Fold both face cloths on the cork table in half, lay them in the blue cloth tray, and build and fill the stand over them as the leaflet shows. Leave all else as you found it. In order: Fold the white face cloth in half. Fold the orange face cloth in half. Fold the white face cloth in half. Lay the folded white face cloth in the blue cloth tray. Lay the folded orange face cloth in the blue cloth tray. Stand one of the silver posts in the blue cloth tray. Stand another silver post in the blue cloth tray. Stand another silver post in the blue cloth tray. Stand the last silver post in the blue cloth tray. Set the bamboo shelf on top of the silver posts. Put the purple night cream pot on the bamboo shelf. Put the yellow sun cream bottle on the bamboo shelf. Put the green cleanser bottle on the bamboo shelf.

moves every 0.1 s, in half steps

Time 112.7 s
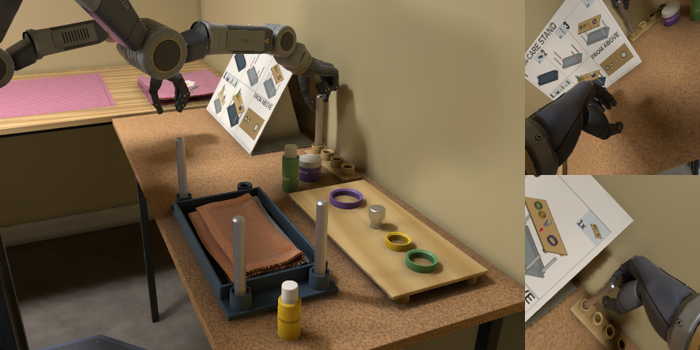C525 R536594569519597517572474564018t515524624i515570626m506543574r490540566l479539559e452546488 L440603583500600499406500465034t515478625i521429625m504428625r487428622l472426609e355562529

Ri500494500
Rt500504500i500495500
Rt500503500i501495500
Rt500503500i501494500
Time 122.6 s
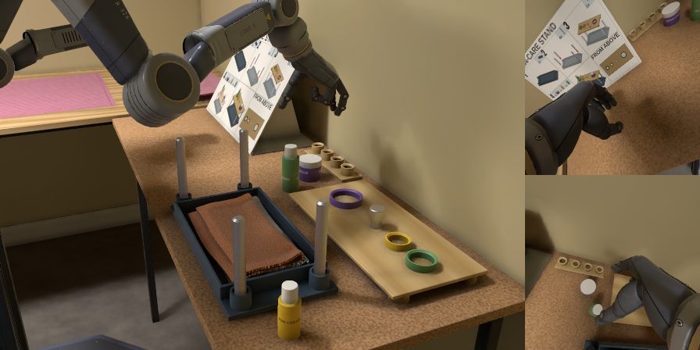C525 R528584517485596523599513510096t515488623i524601626m506606625r490541566l479539560e462553442 L440603583500600500406500465034t515478625i521429625m504428625r487428622l472426609e355562529

R577536388478546499500e545454447
R571530379479546496500e537454449
R564526374479544496500e531456451
R555518375481540495500e524460455
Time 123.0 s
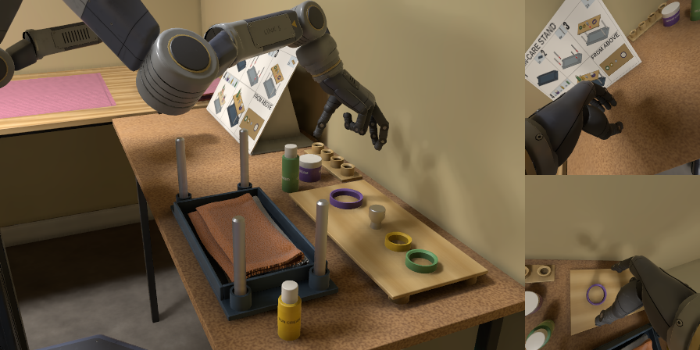C525 R544591490493599511596510475096t515488623i524601626m506606625r490541566l479539560e471543430 L440603583500600500406500465034t515478625i521429625m504428625r487428622l472426609e355562529

R546512383482534494500e517464459
R536508398484528493500e512468467
R526504416489524493500e509474473
R516502438491518494500e506482482
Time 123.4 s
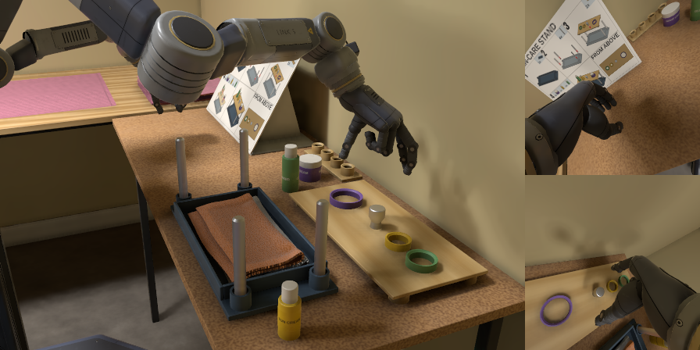C525 R552593468499600502589502455096t515488623i524601626m506606625r490541566l479539560e473536422 L440603583500600500406500465034t515478625i521429625m504428625r487428622l472426609e355562529

R509500464493510497500e504490491
R502498487
R499498498
hold
hold
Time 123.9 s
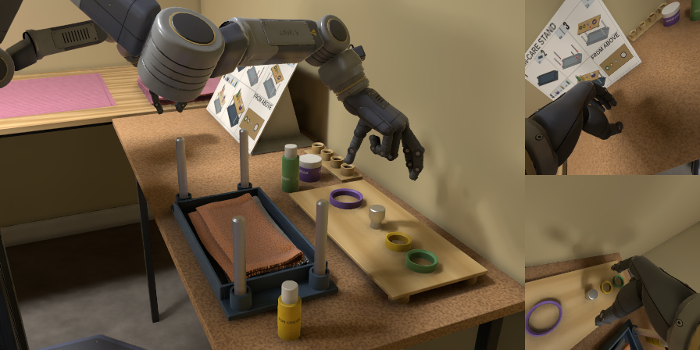C525 R553593465500600500588500452096t515488623i524602626m506606625r490541566l479539560e474535421 L440603583500600500406500465034t515478625i521429625m504428625r487428622l472426609e355562529

hold
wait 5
R497514499t500506502i500500499m500498500
R497532499t500516502i500492500m500489500
R497544499t500516502i500491500m500488500
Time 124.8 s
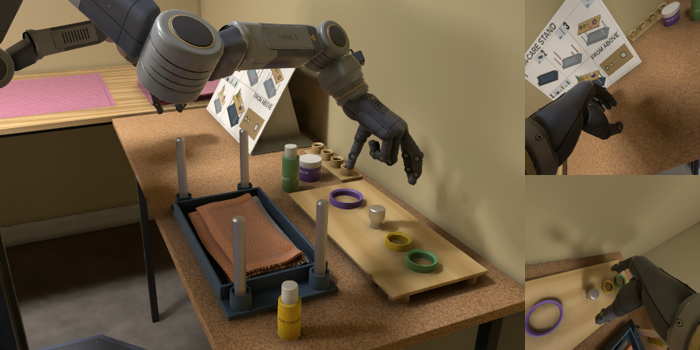C525 R552596465500600500588500452093t515493624i523599626m506603626r490541566l479539560e473537422 L440603583500600500406500465034t515478625i521429625m504428625r487428622l472426609e355562529

R498544501t500511500m500489500
R498536501t500507499i500493499m500488500
R496526500t500508499i500491499m500488500
R496512500t500504500i500490500m500490500
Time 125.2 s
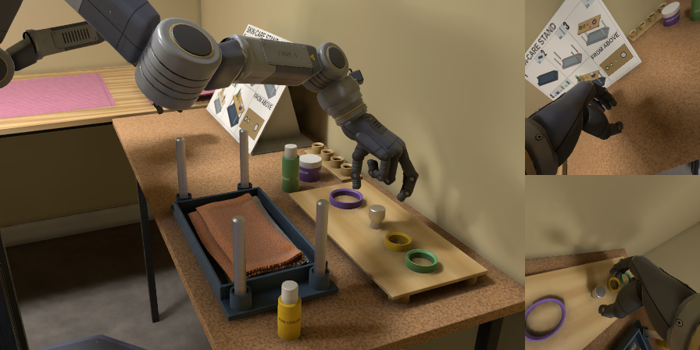C525 R552605465500600500588500453065t515507624i523587626m506587626r490541566l479539560e472539424 L440603583500600500406500465034t515478625i521429625m504428625r487428622l472426609e355562529

Rt500505500i500496500
R498498501t500502500m500499500
Rt500507500i500498500m500498500r500500499l500500499
R500502500t500504500i500495500m500495500r500499500l500501500
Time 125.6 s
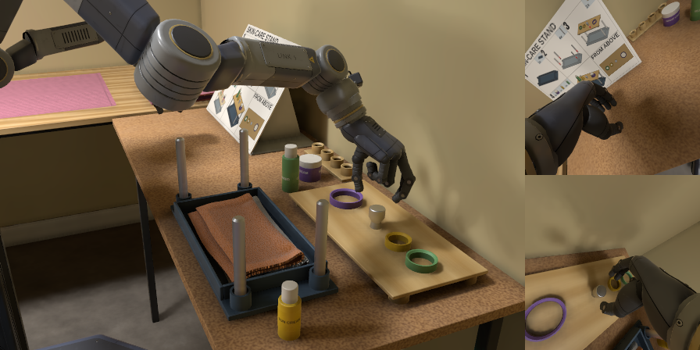C525 R552605465500600500588500453054t515513624i523582626m506582626r490541565l479539559e472539424 L440603583500600500406500465034t515478625i521429625m504428625r487428622l472426609e355562529

R501522502t500504500l500501500e504498510
R500542504t500503500i500495500m500496500r500500501l500500501e504504518
R500550504t500504500i500498500l500499500e502508522
R501544502t500502500i500498500
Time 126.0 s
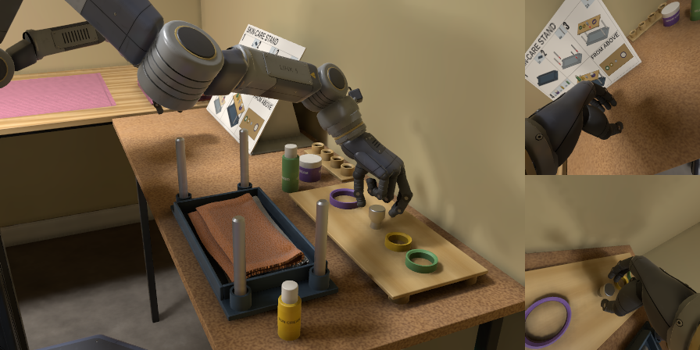C525 R553614466499600500588500453044t515518624i523577626m506577626r490540566l479539560e472540428 L440603583500600500406500465034t515478625i521429625m504428625r487428622l472426609e355562529

R500524500t500504499i500497499m500497499r500500499l500500499
Rt500499500i500499500m500499500r499500500
Rt500499500
Rm500501500l500500501
Rt500504500i500496500m500496500
